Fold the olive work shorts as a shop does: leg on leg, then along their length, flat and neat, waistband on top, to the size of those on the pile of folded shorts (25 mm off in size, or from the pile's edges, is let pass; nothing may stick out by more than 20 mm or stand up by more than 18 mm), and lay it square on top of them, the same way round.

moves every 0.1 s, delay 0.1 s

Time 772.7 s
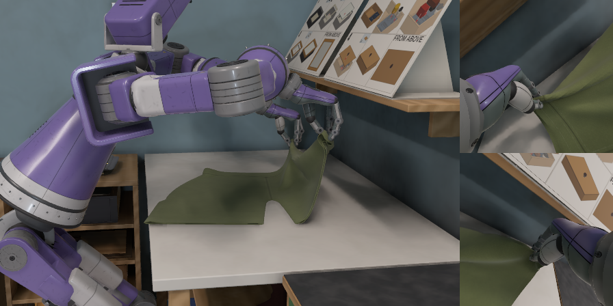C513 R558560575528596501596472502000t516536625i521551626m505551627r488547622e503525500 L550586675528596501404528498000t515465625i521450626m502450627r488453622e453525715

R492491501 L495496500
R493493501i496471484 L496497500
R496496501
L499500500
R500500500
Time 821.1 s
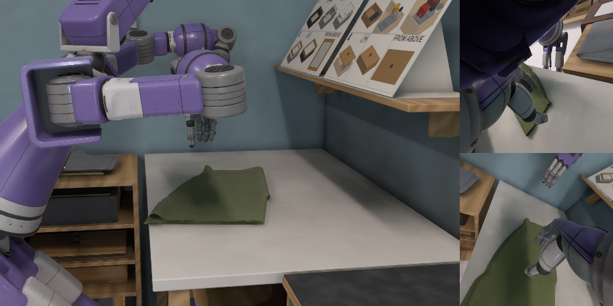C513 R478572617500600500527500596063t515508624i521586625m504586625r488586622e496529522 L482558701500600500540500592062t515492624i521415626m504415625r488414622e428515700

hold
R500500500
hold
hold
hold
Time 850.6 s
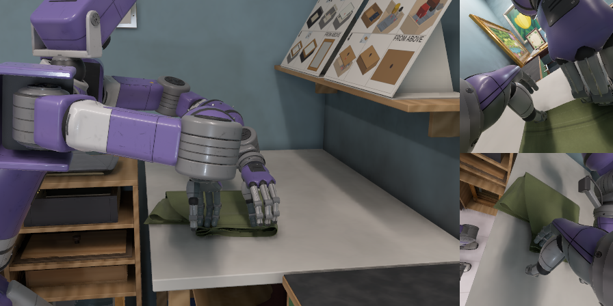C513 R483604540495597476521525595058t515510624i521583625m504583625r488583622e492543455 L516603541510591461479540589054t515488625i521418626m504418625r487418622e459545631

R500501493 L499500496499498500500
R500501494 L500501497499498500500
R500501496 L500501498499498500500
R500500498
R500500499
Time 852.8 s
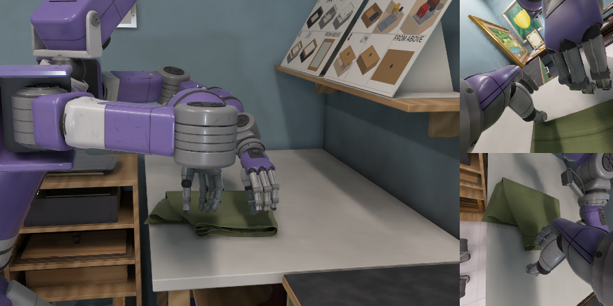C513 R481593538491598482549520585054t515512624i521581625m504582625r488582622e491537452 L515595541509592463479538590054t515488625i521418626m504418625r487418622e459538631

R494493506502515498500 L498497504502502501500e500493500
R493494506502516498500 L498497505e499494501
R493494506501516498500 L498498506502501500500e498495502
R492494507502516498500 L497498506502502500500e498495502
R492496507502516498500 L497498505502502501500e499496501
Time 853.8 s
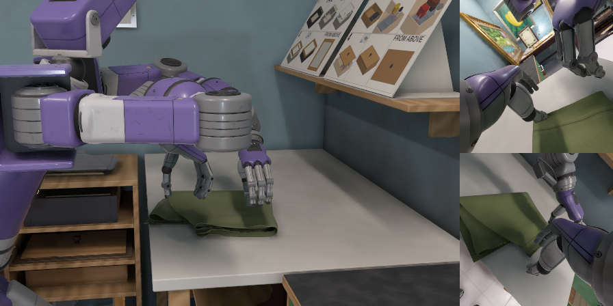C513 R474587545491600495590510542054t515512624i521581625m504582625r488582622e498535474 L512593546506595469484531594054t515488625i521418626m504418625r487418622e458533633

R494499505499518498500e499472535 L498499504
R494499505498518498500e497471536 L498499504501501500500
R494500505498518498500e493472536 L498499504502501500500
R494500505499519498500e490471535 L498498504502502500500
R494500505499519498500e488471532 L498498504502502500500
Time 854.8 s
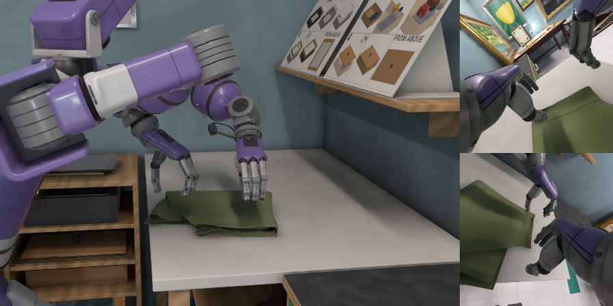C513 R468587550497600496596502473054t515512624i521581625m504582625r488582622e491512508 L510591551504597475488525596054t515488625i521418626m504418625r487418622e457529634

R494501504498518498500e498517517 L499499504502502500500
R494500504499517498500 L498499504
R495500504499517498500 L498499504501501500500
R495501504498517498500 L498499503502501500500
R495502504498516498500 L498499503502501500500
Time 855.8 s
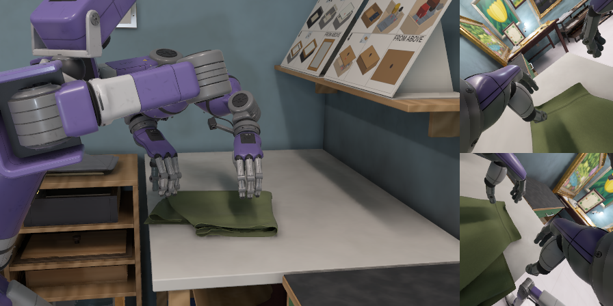C513 R462588554500600491559493420054t515512624i521581625m504582625r488582622e487522523 L508590555502598480493520598054t515488625i521418626m504418625r487418622e456527635

R496501503499514498500 L498500502501501500500e498507503
R496501503499513499500 L498500503501501500500
R496501503499513499500 L499499503501501500500
R497502502499513498500 L499499503501501500500
R497502502499512498500 L499500502501501500500
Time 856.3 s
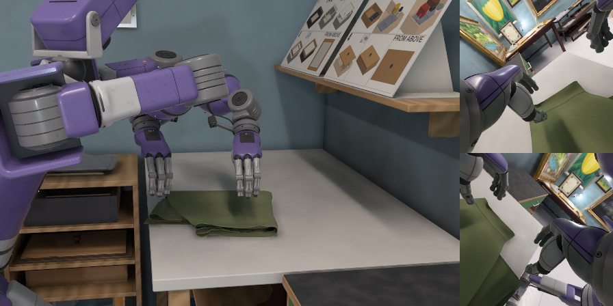C513 R460589556500599489535489407054t515512624i521581625m504582625r488582622e486524526 L507590557501599483495517598054t515488625i521418626m504418625r487418622e455528635

R497501502499512499500e499507503 L499500502501501500500
R497501502499511499500 L499500502501501500500
R497502501499510499500 L499500502
R497502501500510499500 L499501502501501501500
R498501502500509499500 L499500502
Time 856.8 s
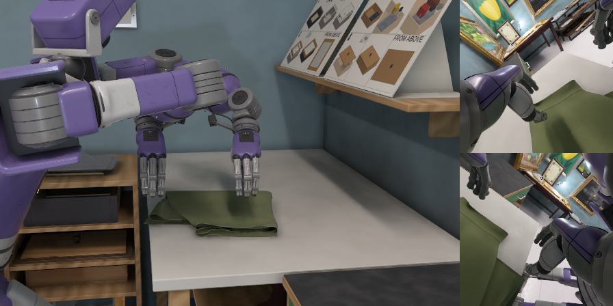C513 R458589557501599487514487402054t515512624i521581625m504582625r488582622e485527527 L507590558501599485497515599054t515488625i521418626m504418625r487418622e455527635

R499501502499508499500e501508500 L499500501501500500500
hold
R499500500500501500500
hold
hold
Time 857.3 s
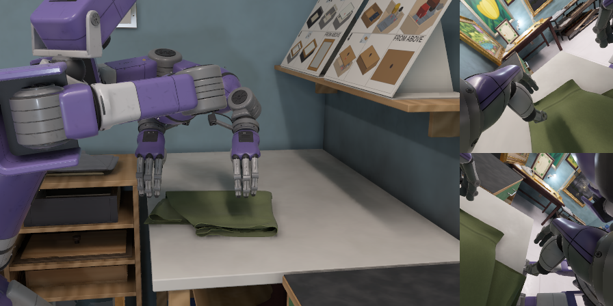C513 R458590558500599486503486401054t515512624i521581625m504582625r488582622e485529527 L506590559500599486497514599054t515488625i521418626m504418625r487418622e455526635

L500500500
B501503500
B504508500
B507514500
B509520500
B511524500
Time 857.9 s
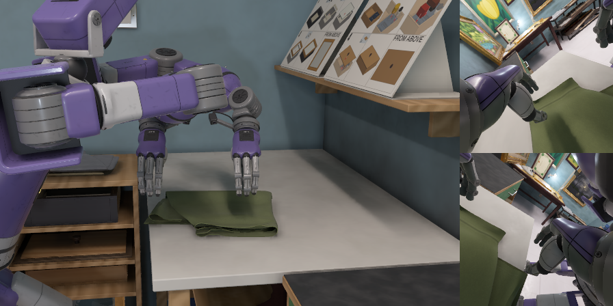C513 R458590561500599486503486401054t515512624i521581625m504582625r488582622e486529531 L507590562500599486497514599054t515488625i521418626m504418625r487418622e456526639

B512528500
B514531500
B515534500
B516536500
B516536500
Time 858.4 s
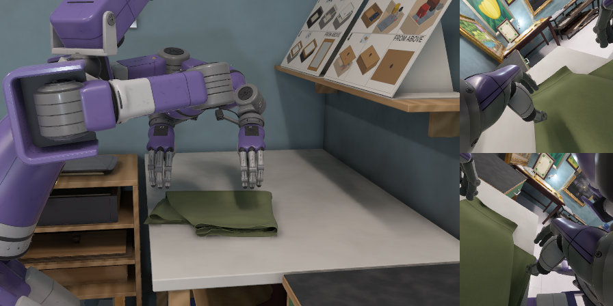C513 R462590578500599486503486401054t515512624i521581625m504582625r488582622e490529548 L511590579500599486497514599054t515488625i521418626m504418625r487418622e459526656

B516535500
B516533500
B515531500
B513528500
B510524500
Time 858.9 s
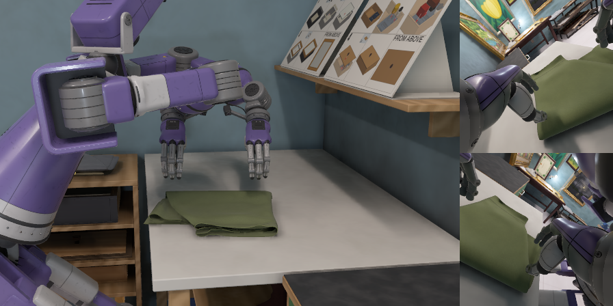C513 R467590598500599486503486401054t515512624i521581625m504582625r488582622e495529568 L516590599500599486497514599054t515488625i521418626m504418625r487418622e464526676

B509520500
B507515500
B504509500
hold
hold
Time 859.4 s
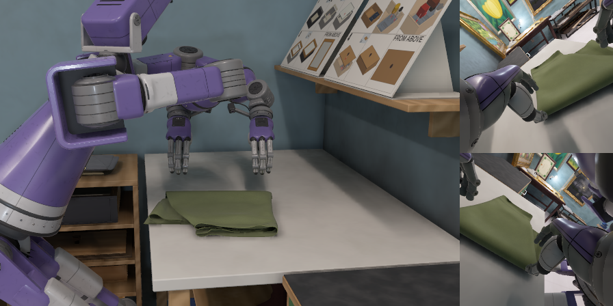C513 R469590609500599486503486401054t515512624i521581625m504582625r488582622e497529578 L518590610500599486497514599054t515488625i521418626m504418625r487418622e467526686

hold
hold
hold
hold
hold
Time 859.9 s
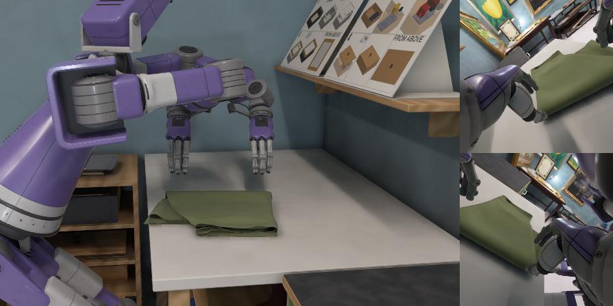C513 R469590608500599486503486401054t515512624i521581625m504582625r488582622e497529578 L518590609500599486497514599054t515488625i521418626m504418625r487418622e466526686

R500503499 L500503499
R500506499499500500500 L500506499499500500500
R500508499498500500500 L500508499498500500500
R500509499 L500509499498500500500
R501510498499500500500 L500511498498500500500
R501511498498500500500 L500511497498500500500
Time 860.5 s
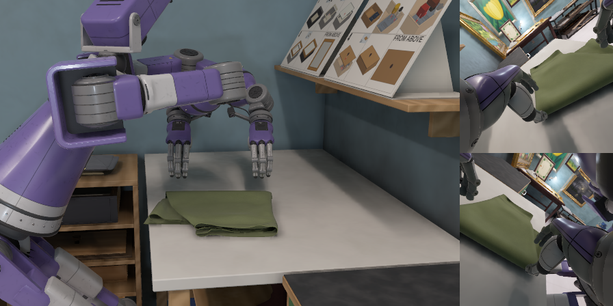C513 R469593608500599484503484401054t515512624i521581625m504582625r488582622e497531579 L518593609500599484497516599054t515488625i521418626m504418625r487418622e467529686

R501512498498500500500e499511502 L500512497498500500500
R500512498498500500500e499513502 L500512498498500500500
R500513498498500500500 L500512498498500500500
R500513498498500500500 L500512498498500499500
R501511498498500499500 L500512498498500499500
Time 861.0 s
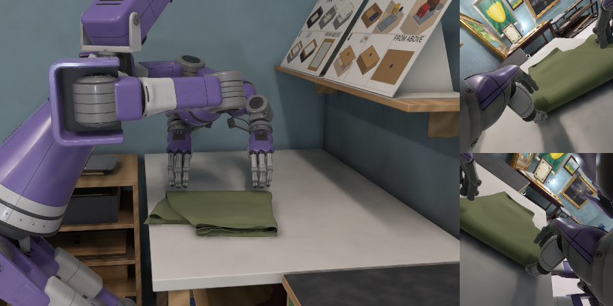C513 R470600607500598480503480402054t515512624i521581625m504582625r488582622e497537580 L518600607500598480497520598054t515488625i521418626m504418625r487418622e467534686

R501511498498500499500 L500511498498500500500
R500511499498500500500 L499511498498500500500
R500510499 L500510498498500500500
R500508499499500500500 L500508499498500500500
R500506499 L500506499
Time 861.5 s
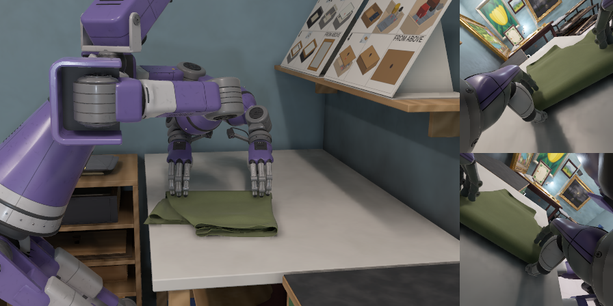C513 R470606606501597477503477403054t515512624i521581625m504582625r488582622e496541581 L518606606501597476497524597054t515488625i521418626m504418625r487418622e468540686

R500504499 L500504499
hold
hold
R501501499499500500500t500503500i500497500m500497500r500497500 L500501498t500496500i500503500m500503500r500503500
R501501497t500505500i500495500m500495500r500495500 L500501497499500500500t500494500i500505500m500505500r500505500
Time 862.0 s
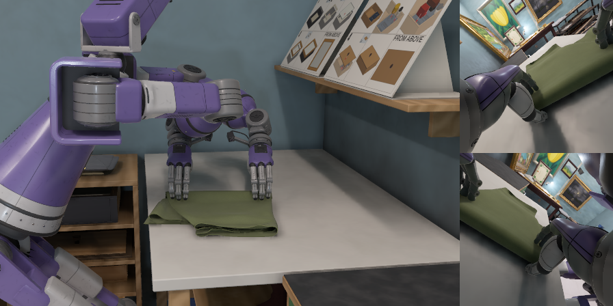C513 R470607605501597476503476403054t515512624i521581625m504582625r488582622e495542581 L518607606501597475497525597055t515488624i521418626m504418625r487419622e468541686

R500501496i500495500m500495500r500495500 L500501497m500505500r500505500
R500501496t500505500i500495500m500495500r500495500 L500500497499500500500t500495500i500505500m500505500r500505500
R500500497499500500500t500504500i500495500m500495500r500495500 L500500496t500496500i500506500m500505500r500506500
R500500497t500504500i500495500m500495500r500494500 L500500497498500500500t500496500i500506500m500505500r500506500
R500499497499500500500t500504500i500495500m500495500r500494500 L500499497t500496500i500506500m500505500r500506500
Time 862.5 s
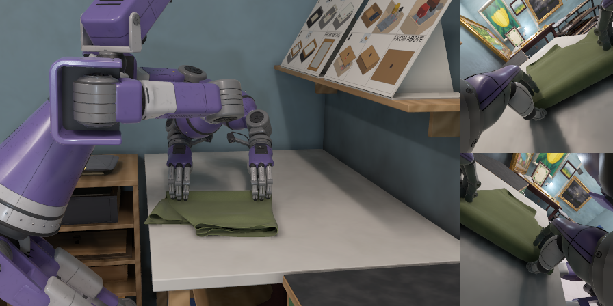C513 R470607604501597475503475403040t515518624i521573625m504574625r488574622e496542580 L518607604501597474497526597039t515481625i521427626m504426625r487427622e468542685

R500499497t500504500i500495500m500495500r500494500 L500499497499500500500t500496500i500506500m500505500r500506500
R500499497499500500500t500505500i500495500m500495500r500494500 L500499497499501500500t500495500i500506500m500505500r500506500
R500500497t500505500i500495500m500495500r500494500 L500500497498500500500t499495500i500506500m500505500r500506500
R500500497498500500500t500505500i500495500m500494500r500494500 L500500497t499495500i500507500m500505500r500506500
R500499497t499506500i500495500m500494500r500494500 L500500497499500500500t500494500i500507500m500505500r500506500
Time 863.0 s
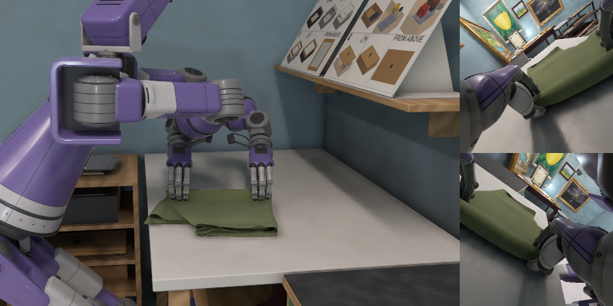C513 R470607602501596474503474404028t516523625i521566625m504567626r488564622e496541580 L518607602501596471497529596026t515476625i521435626m504434625r487436622e468543685

R500499497499500500500t499506500i500495500m500494500r500494500 L500499497498500500500t500494500i500507500m500505500r500506500
R501500497499500500500t499507500i500494500m500494500r500494500 L500499497498500500500t500493499i500508499m500505500r500506499
R500500497t500506500i500494500m500494500r500494499 L500500498498500500500t500493499i500508499m500505500r500506499
R500500497499500500500t500507499i500494499m500494499r500494499 L500500498t500493499i500508499m500505500r500506500
Rt500507499i500493499m500493499r500494500 L501500499499500500500t500496500i500508499m500506500r500505500
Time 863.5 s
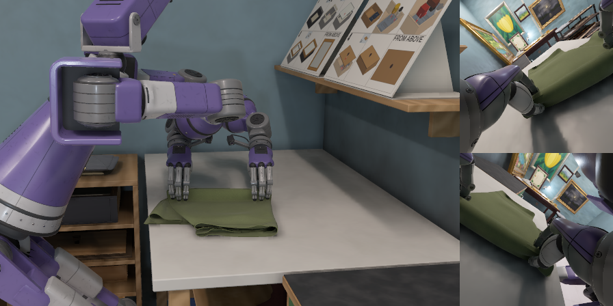C513 R470606600501596472503472404013t515530625i521558626m504558626r488555622e497541579 L518607601501595468497532595013t515471625i521444626m504441626r487445622e468544685

Rt500508499m500493499r500495500 Lt500498499i500508498m500506499r500506500
Rt500502500i500494500r500494500 L500500499i500508498m500506499r500507499
Rt500502499i500494499m500493499 Lm500506499
Ri500493499m500493499 Li500502499m500506500
Rt499508499i500496499m500498499 Lm500506499
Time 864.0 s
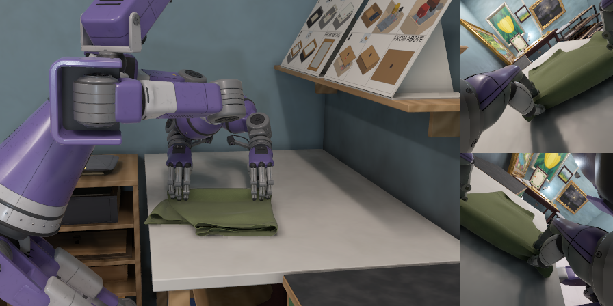C513 R470606600501596471503471404009t516528626i521553626m504552627r487549622e497541579 L518606600501595467497533595009t516474625i521450626m504449626r487452622e468545685

Rt500516496i499494497m501497497 Lt500487497i499505498m500502498
Rt501524493i499489495m501495496 Lt500479495i499510496m501503497r501501500
Rt502529490i499487494m501492496 Lt501474492i498513494m501505496
Li498513495m501505497
Ri498489495
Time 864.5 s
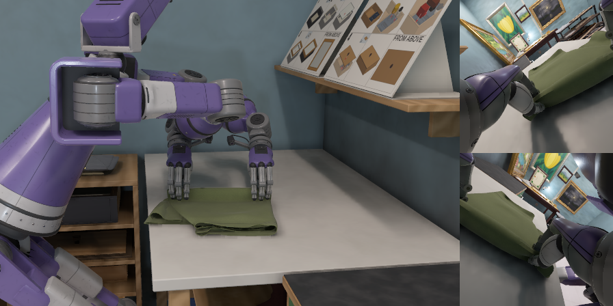C513 R470606600501596471503471404005t516530625i523549625m504551625r487548622e497541579 L518606600501595467497533595005t516470625i520450625m504450625r487452622e468545685

hold
Lt501476492i500514494m500506497
Ri497486494
Lt502476492
R500501499
R500498499 L501497500501500500500
R500494499501500500500 L501493500502500500500
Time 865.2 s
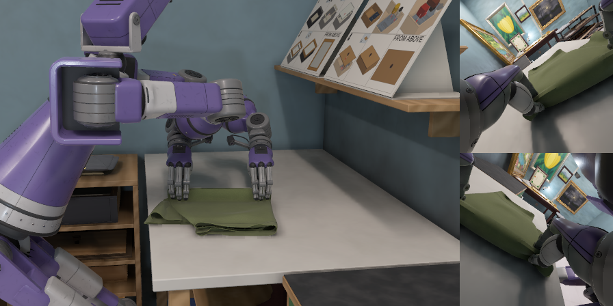C513 R470606600501596471503471404005t516532625i521552626m504552626r487548622e497541579 L518606600501595467497533595004t515470625i517450625m504451625r487452622e468545685

R500491498502500500500 L500490499503500500500
R500489498 L500489499503500500500
R500487498502500500500t502525491 L501488499503500500500
R500486499503501500500 L501486499503500500500
R500485498503501501500 L500484498504500500500
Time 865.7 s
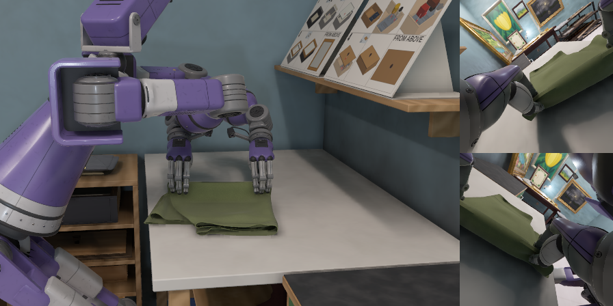C513 R470601599501597474503474404004t516533625i520552626m504551626r487548622e498538577 L518601600501596472498528596004t515469625i517450625m504451625r487452622e469539684

R500484497502500501500 L501483498504500500500
R500483497502499500500 L501483498504500500500
R500482497503499500500e502484495 L501483498504499500500
R501482497503499500500e502482494 L501482499503499500500
R501481497503499500500e502483493 L501481499503498501500
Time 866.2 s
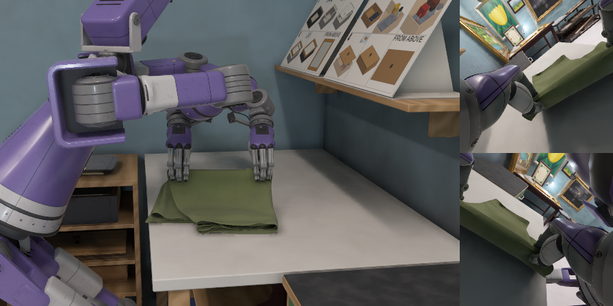C513 R470592598501598479503479402004t516533625i520552626m504551626r487548622e501531573 L518592599501598479497521598004t515469625i517450625m504451625r487452622e470530683

R501481496503499501500 L501481498503498501500
R501482496503499501500 L501482498503499500500e500490498
R501482496502498500500 L501481498503499500500e499491499
R501482496502498500500 L501481498503499500500
R501482496503499500500e500482491 L501482498503499500500
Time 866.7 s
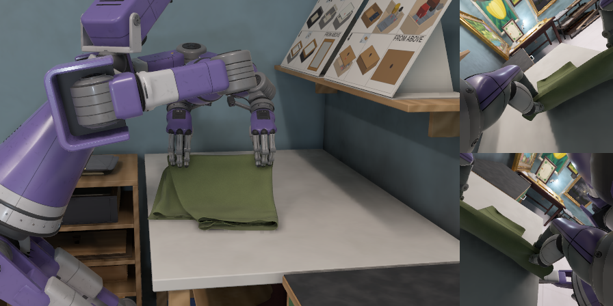C513 R471582596501599485506485401004t516533625i520552626m504551626r487548622e502523568 L519582599501599485494515599004t515469625i517450625m504451625r487452622e470523682

R501484496503499500500e500483491 L502484498503499501500
R501483497502499500500e500486491 L502483498503499500500e500495499
R502485497502499500500e499487493 L501484499502499500500
R501486497502499501500e499485491 L501486500502499501500
R501487496502499501500e498484491 L501486499502499500500e500494498
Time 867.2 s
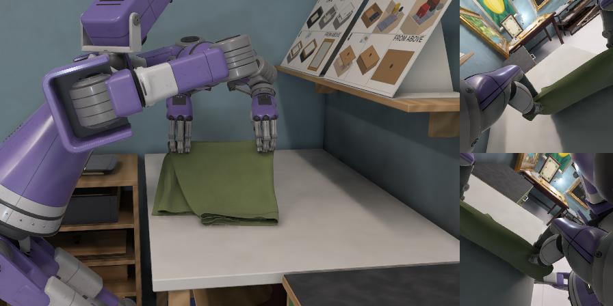C513 R472573594501599490508490401004t516533625i520552626m504551626r487548622e502515564 L519573598501599490492510599004t515469625i517450625m504451625r487452622e470519680

R501488496502499500500e497485492 L501488498502499500500e502500499
R500490498e497486494 L501490498502499500500e502505499
R500494499501500500500e498491496 L501494499e502505500
Re499496498
R500499500
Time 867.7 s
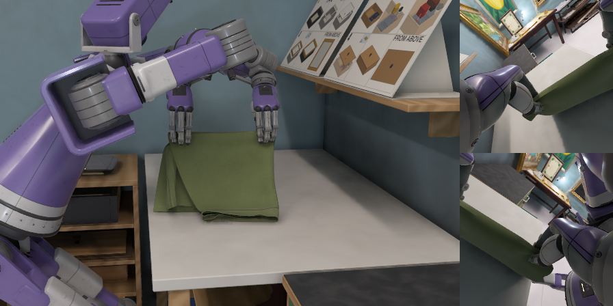C513 R472567593501600493510493401004t516533625i520552626m504551626r487548622e501507560 L520567597501600493491507599003t515469625i517450625m504451624r487452622e471519679

hold
hold
R500500500
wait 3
R500495500500499500500e498494499 L501495501500499500500
R500491499500498500500e496488497 L502490502500498500500
